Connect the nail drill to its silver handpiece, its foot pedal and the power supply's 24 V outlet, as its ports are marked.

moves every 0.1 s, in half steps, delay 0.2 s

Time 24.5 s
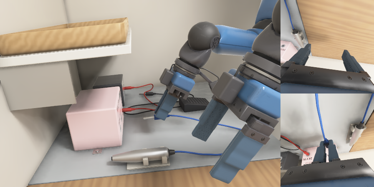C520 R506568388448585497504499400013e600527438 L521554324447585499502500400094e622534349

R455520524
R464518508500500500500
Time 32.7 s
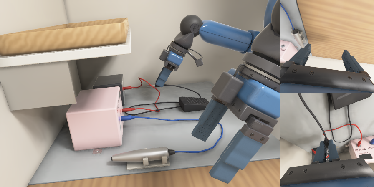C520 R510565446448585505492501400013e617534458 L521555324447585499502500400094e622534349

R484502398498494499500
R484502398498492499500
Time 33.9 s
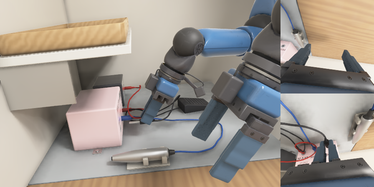C520 R495570387447585499504501400013e592521433 L521554324447585498502500400094e622534349

hold
hold
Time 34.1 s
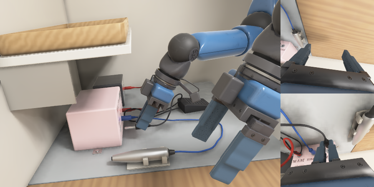C520 R492573386447585498504501400013e590520432 L521555324447585499502500400094e622534349

hold
hold
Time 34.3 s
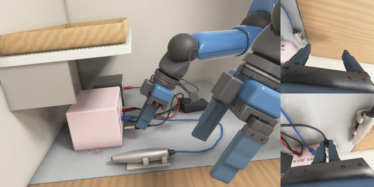C520 R492572386447585498504500400013e590520432 L521555324447585499502500400094e622534349

R493500500
R486500500
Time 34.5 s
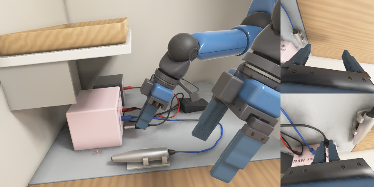C520 R493572386447585498504500400013e590520432 L521554324447585499502500400094e622534349

R481500500
R479500499
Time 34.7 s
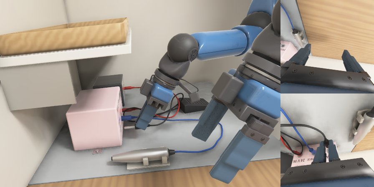C520 R492573386447585498504501400013e589520432 L521555324447585499502500400094e622534349

R476498497
R475498499
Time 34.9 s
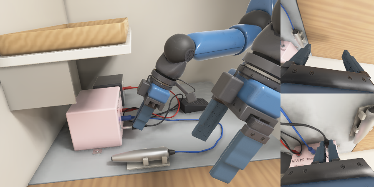C520 R490573386447585498504501400013e588518431 L521554324447585499502500400094e622534349

R475496499
R472496499497498501500
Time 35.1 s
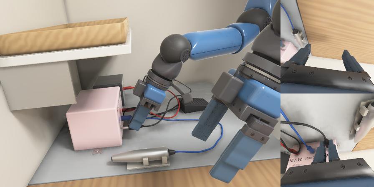C520 R487573386447585498504501400013e585517431 L521554324447585499502500400094e622534349

R468496499
R468494499
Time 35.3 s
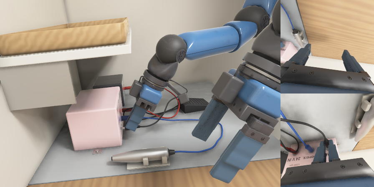C520 R485573386447585499504501400013e583515430 L521554324447585499502500400094e622534349

R475494499
hold
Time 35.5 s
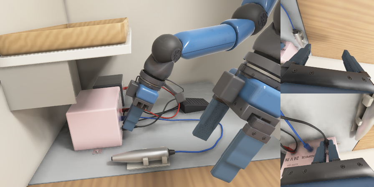C520 R483573386448585497505500400013e581513429 L521554324447585499502500400094e622534349

hold
hold
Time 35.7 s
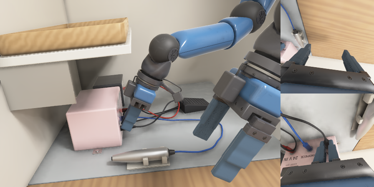C520 R482572386449586498505500400013e579511429 L522554324447585499502500400094e622534349

R491498499
R503500499
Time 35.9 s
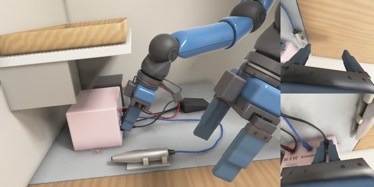C520 R482572386449586498505500400013e579511429 L522554324447585499502500400094e622534349

R504500500
R504500500501500503517
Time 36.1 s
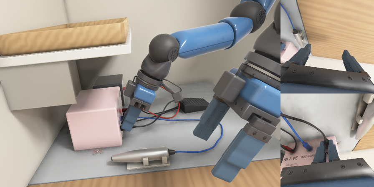C520 R482572386449586497504500400013e580512429 L521554324447585499502500400094e622535349

hold
hold
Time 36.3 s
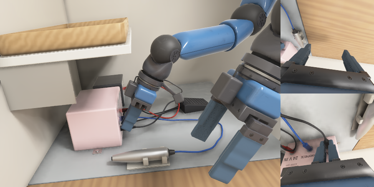C520 R482573386447585497505499400013e581513429 L521555324447585499502500400094e622534349

hold
hold
